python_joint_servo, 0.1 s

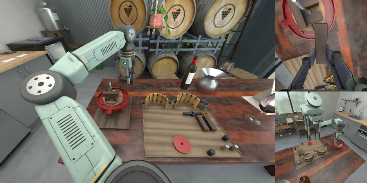R joints -54 113 75 87 66 105 -110, 730 49 243, -1 -1 -100, 94 -33 -1, 27. Torso joints 615. Base. Head 0 40. Camera 241 0 554, 77 0 -64, 0 -100 0
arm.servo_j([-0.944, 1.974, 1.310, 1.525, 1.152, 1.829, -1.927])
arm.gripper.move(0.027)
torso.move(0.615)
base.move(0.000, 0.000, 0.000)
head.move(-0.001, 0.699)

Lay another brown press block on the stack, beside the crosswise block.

arm.servo_j([-0.967, 1.986, 1.349, 1.391, 1.184, 1.840, -1.927])
arm.gripper.move(0.016)
